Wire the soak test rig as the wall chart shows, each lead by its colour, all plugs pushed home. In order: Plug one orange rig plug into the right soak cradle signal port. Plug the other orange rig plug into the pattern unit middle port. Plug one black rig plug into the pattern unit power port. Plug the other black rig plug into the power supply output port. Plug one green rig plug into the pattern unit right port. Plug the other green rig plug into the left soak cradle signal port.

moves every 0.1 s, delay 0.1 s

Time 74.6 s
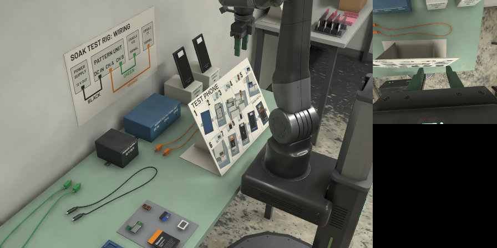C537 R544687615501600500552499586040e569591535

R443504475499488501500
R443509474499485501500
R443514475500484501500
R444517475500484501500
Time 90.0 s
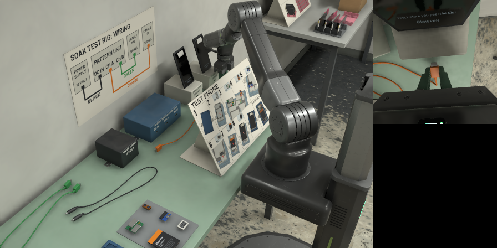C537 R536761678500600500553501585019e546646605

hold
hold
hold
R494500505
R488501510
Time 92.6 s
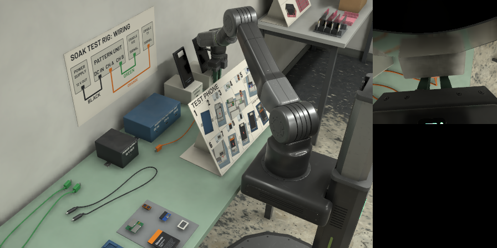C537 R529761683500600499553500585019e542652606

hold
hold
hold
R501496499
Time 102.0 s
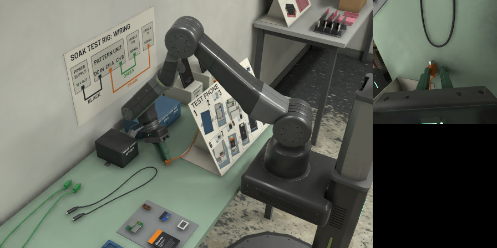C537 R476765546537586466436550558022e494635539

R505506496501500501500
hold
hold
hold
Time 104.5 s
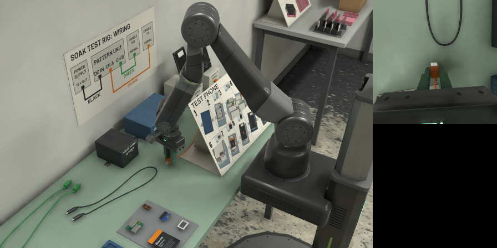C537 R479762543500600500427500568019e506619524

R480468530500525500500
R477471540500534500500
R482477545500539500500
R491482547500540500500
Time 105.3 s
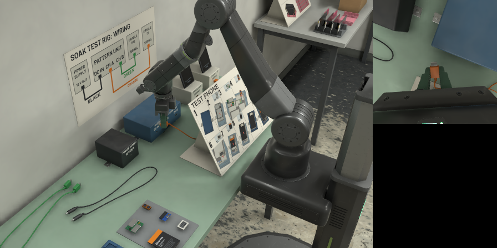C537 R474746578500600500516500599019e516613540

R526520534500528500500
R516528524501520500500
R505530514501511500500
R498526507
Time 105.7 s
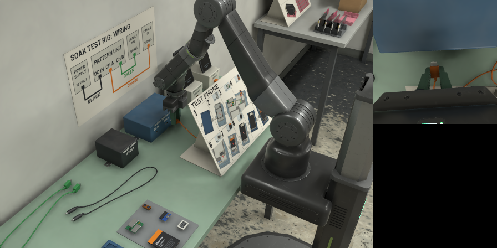C537 R483755591500600500551500586019e516617552

R497515502
R499505499
hold
hold
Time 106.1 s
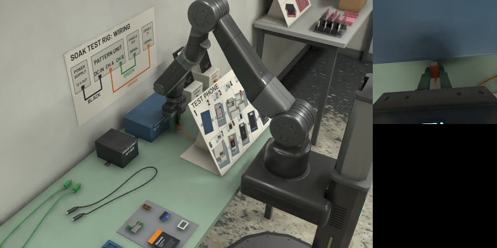C537 R482761592500600500553500585019e512623555

R501499500
hold
R498500502
R494502506
R492503508
R494501506
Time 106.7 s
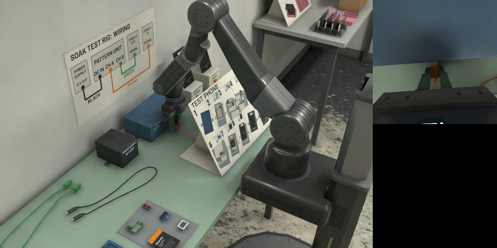C537 R480761594500600500552500585019e512623556

R495499503
R496499502
R495499503
R494500504
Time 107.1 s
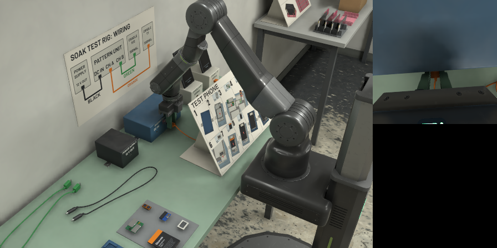C537 R478761596500600500552500585019e511625557

R493500504
R492500505
R492500505501501501500
R492500505
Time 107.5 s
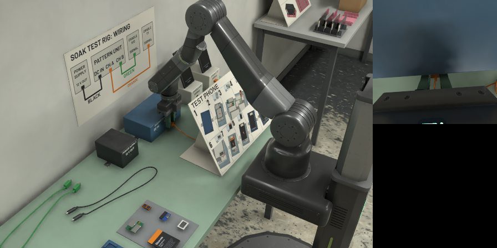C537 R477761596501600499552500585019e510626558

R494500504
R497500502
R499500501
hold
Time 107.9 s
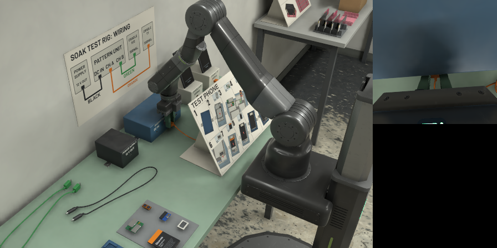C537 R477761596501600499553500585019e510626557

hold
R499500501
R499500500
R499500501
R498500502
R494500504
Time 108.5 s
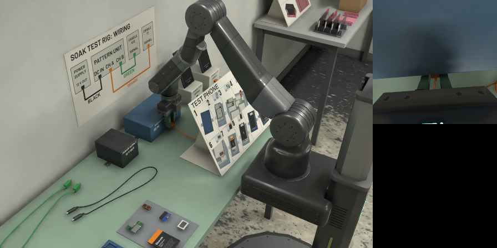C537 R477761596500600500553500585019e510626557

R490500506
R490500506
R492500505
R496500503
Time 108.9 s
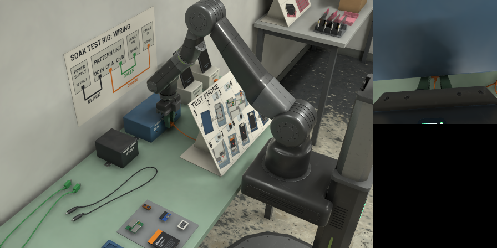C537 R476761597502600499553500585019e509627558

R500500500
R501500500
hold
hold
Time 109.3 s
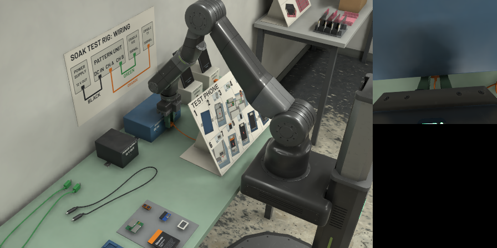C537 R476761597500600500553500585019e510626557

R500500500498500501500
R499500500496500503500
hold
hold
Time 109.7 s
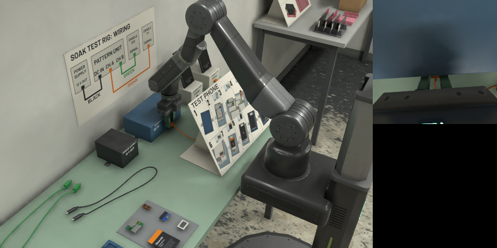C537 R476761596498600497553503585019e510626558

R496499503
R492499505498500501500
hold
hold
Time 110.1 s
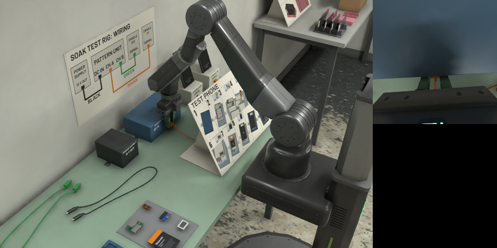C537 R476761596500600496553504585019e510626559

R496500503
R500500500
R501500500
hold
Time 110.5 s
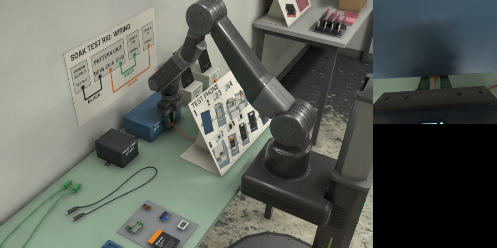C537 R476761596498600497553504585019e510626559

hold
R500499500504500497500
R500499501508500495500
R500499500506500497500
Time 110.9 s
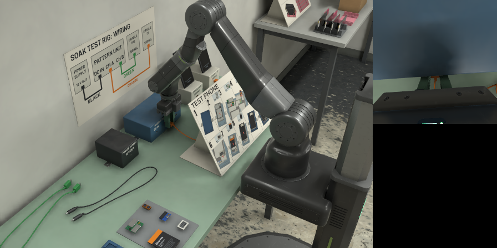C537 R476761597501600501553499585019e510626558

R499499501
R496499503
R493499505501500500500
R492500506
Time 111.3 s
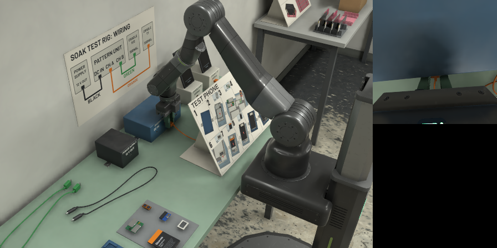C537 R476761597503600503553496585019e509626556

R493500505
R497500502
R501500500
R502499499
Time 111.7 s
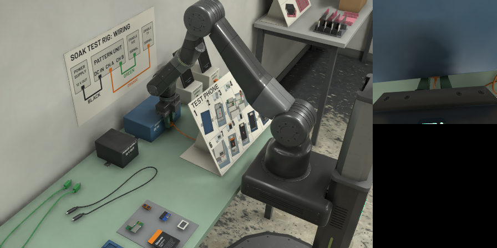C537 R476761597503600504553495585019e509626556

hold
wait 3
R502499498
hold
hold
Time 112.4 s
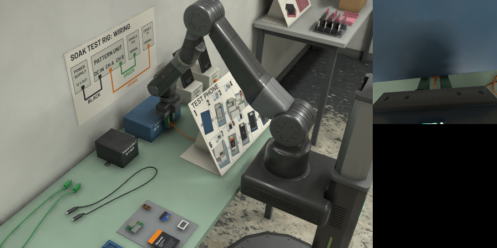C537 R476761597502600504553495585019e509626556

R500499500
R498499501
R499499500
R501499499500500500511
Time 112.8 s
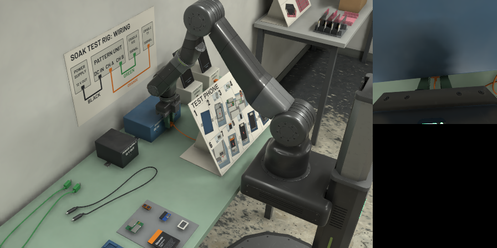C537 R476761597503600504553495585019e509626556

hold
hold
hold
hold
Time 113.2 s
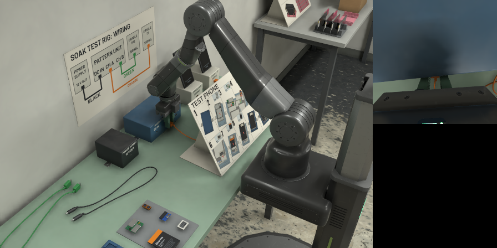C537 R476761597503600504553495585023e509626556

hold
R501497500
R502488499
R502477495500499500500
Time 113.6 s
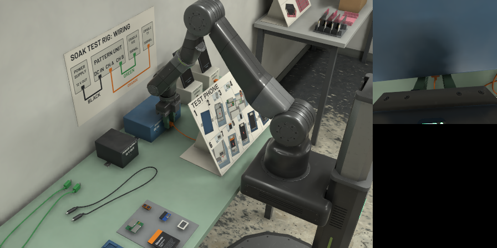C537 R476760597503600504553495585030e509626556

R497470481500495500500
R490468466500491500492
R484472453500488500500
R479479447499486500500
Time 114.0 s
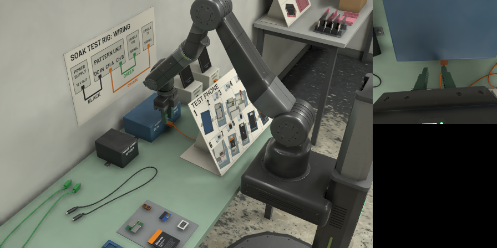C537 R474748587502600504545495589026e514618548

R475486444499487500500
R472490445499488500500
R469493446499485501500
R466495448499483501500
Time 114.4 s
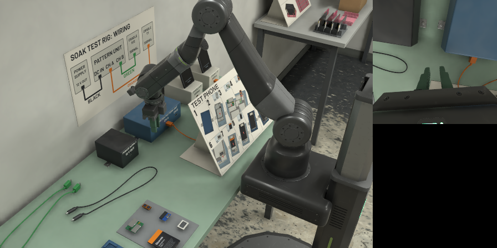C537 R463743563502600504527495596022e514613533

R466498448499482500500
R465500449499482500500
R464501449498483500500
R463501450498484501500
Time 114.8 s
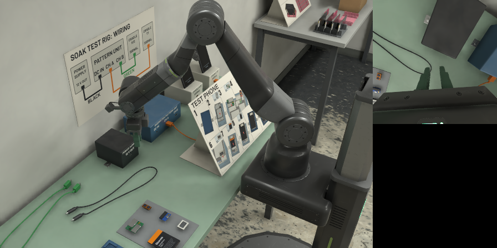C537 R448742541501600504500496600022e509615521

R463502450499484501500
R464502450499483500500
R464503450499482500500
R465504450499483500500
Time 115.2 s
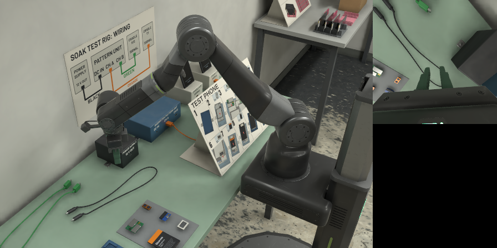C537 R432743519500600502476498597022e502622509

R466505449499485500500
R466507449499487501500
R467509449499487501500
R468511450499486500500
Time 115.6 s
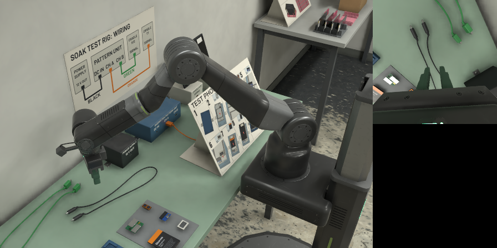C537 R418746497500600502456499590022e495633498

R471514454499485500500
R476518460499486500500
R486521475499489500500
R495522491499492501500
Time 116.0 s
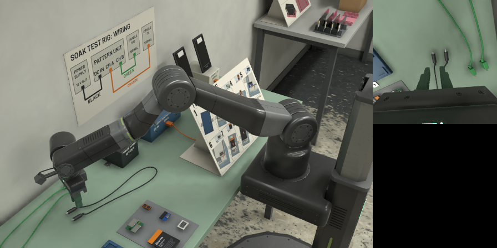C537 R406753478501600501438500578022e487648487

R500514500499496501500
R502504501
hold
hold
hold
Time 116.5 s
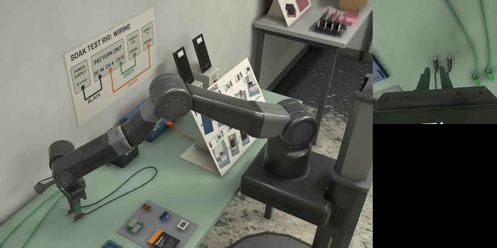C537 R406758477500600500434500575022e485653485

hold
R501499501
hold
R501499501
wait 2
R500511501500498500500
R500522502500497500500
R501523502
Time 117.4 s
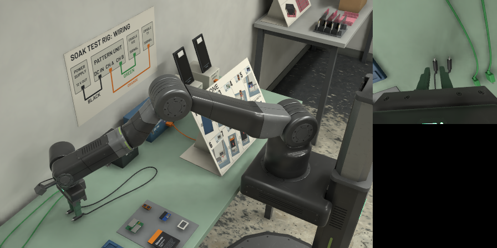C537 R405762478500600500433500574022e485654485

R501515501
R501508500
R501503500
R501500500
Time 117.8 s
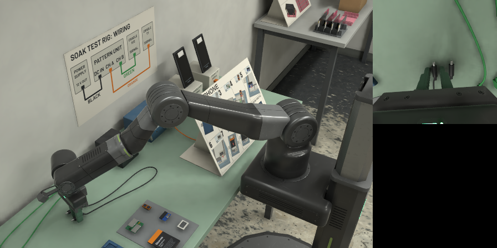C537 R405768478500600500432500573022e483659485

hold
R501499500500500501478
hold
R502498501500500500500
R501499501
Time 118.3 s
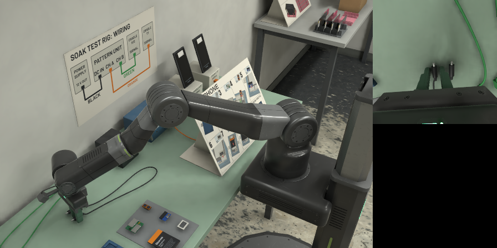C537 R405768478500600500432500573020e483659485

hold
hold
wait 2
R501487500
R502474501
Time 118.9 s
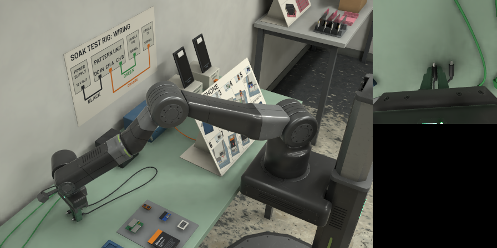C537 R405768478500600500432500573011e483659485

R506463507500503500500
R511459515500506500500
R518455524500511500500
R524455532500515500500
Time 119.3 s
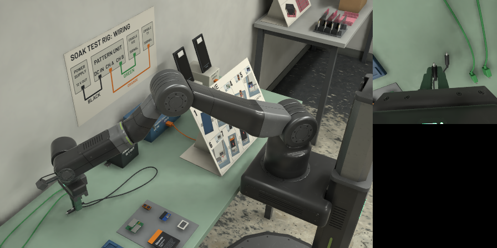C537 R407755481500600500435500576011e487649488

R528457537500517500500
R530461540500518499500
R533470544500518499500
R536479547500518499500
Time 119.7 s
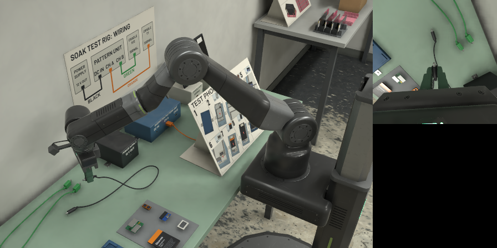C537 R417737496500600500455500589011e497630497

R538489549500519500500
R538497550501520500500
R538504551501520499500
R537509550500519499500
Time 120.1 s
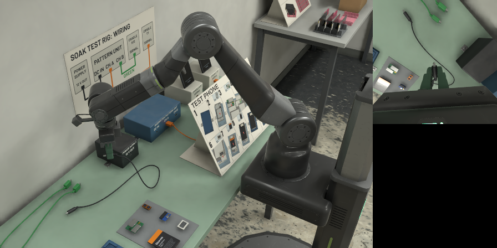C537 R432732517500600500482500598011e506618508

R537512550500518500500
R537513549501519500500
R538513549501519500500
R537514549500519500500
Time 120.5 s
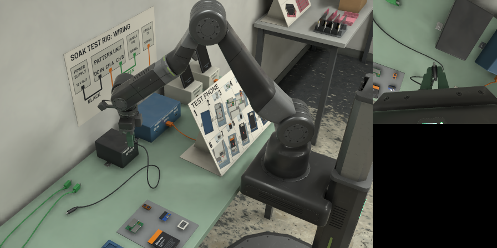C537 R447737538500600500510500599011e511614519

R537515549500517500500
R537516549501515500500
R536517548501515500500
R534518546500516500500
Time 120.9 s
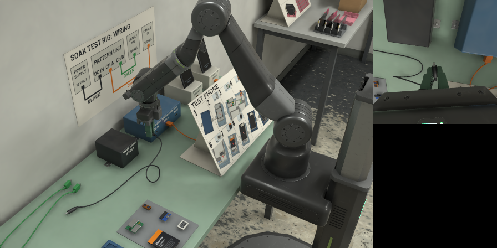C537 R462744559500600500535500594011e513613531

R526522538500513500500
R516526529501509499500
R505527517
R498524508
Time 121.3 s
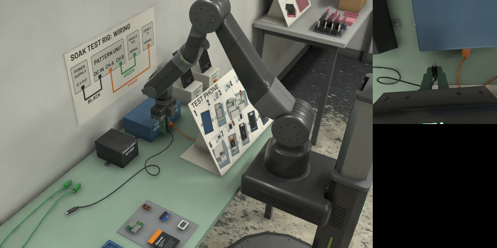C537 R473753576500600500552500585011e512618543

R497514502500500501500
hold
hold
hold
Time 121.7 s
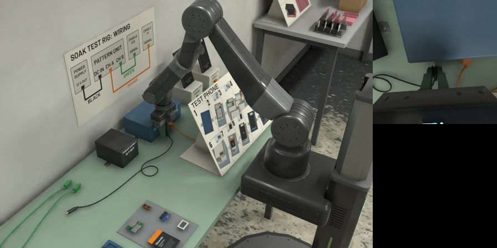C537 R472760578500600500553500585011e508622546

hold
hold
R501499499
R500500498
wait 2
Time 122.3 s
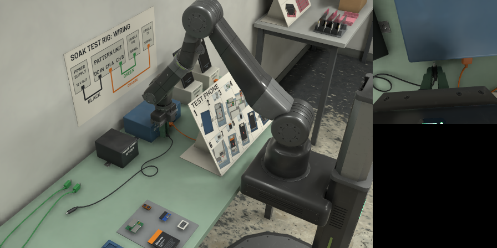C537 R472760578500600500553500585011e508622545

R501499500
hold
R499500502
R496502506
R495503507
R495502505
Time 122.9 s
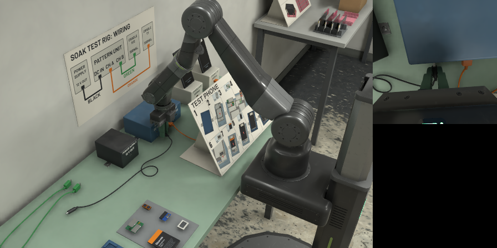C537 R471761579500600500553500585011e507623546

R495499504
R496499503
R496499503
R494499504
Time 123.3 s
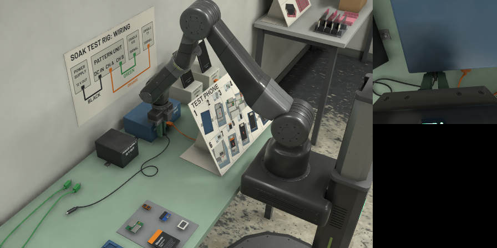C537 R469761581500600500553500585011e506625547

R493499505
R492499506
R492499506501500501500
hold
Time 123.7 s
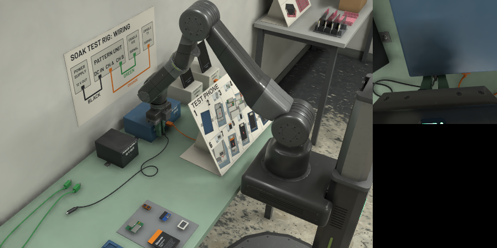C537 R467761582501600499553500585011e505626548

R497499502
R500499500
R502499499
hold
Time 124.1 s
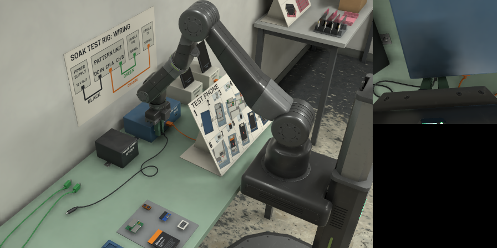C537 R466761582501600500553500585011e505626548

hold
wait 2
R499499501
R498499502
hold
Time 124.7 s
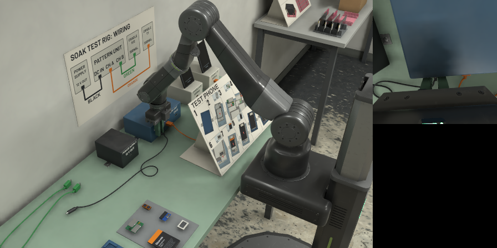C537 R466761582500600500553500585011e505626548

R500499501501500501511
R501499500
hold
R501499500500500500500
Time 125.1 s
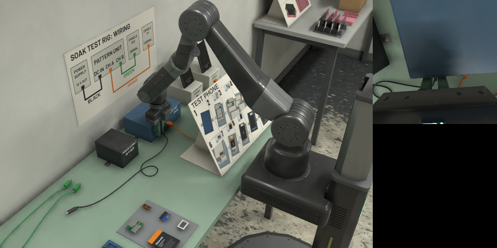C537 R466761582500600500553500585011e505626547

R501497500
R502487499
R502475494500499500500
R497467478500494500500
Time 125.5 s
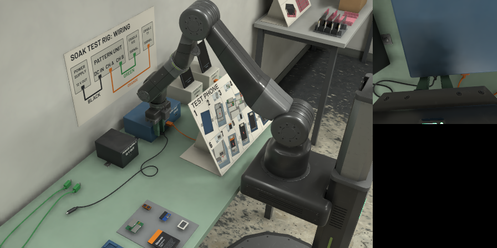C537 R467759582500600500553500585022e506624547

R490466462500489500500
R483472449500485500500
R477479444500484500500
R470487444500483500500
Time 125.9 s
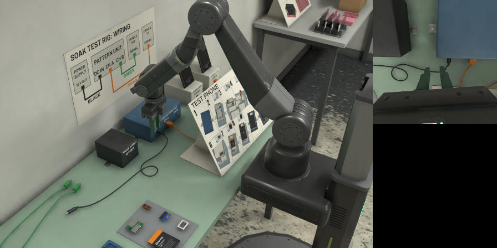C537 R463746568500600500540500592022e512615536

R465491446499482500500
R461496448499480500500
R458498449499479500500
R457500450500480500500
